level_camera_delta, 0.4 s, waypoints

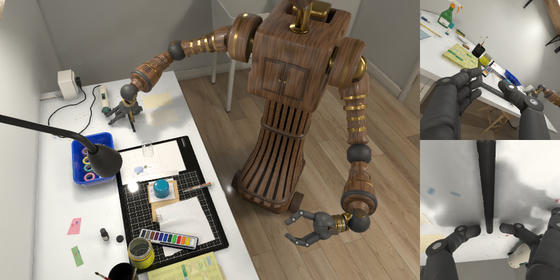R -411 1182 1293, -21 91 35, -91 -5 -42, 30, tips 0 -24 129, 23 103 129, 0 23 131, -23 103 129. L 275 1033 568, -99 4 -11, -12 -61 78, 29, tips 0 24 145, 23 -22 146, 0 -22 146, -23 -22 146. Camera 1186, 0 73 69, 100 0 0

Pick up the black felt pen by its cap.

R500502501500500500490t500504500i500500500m500495500r500498501 L500500500500500499501t500500500i500500500m500500500r500500500
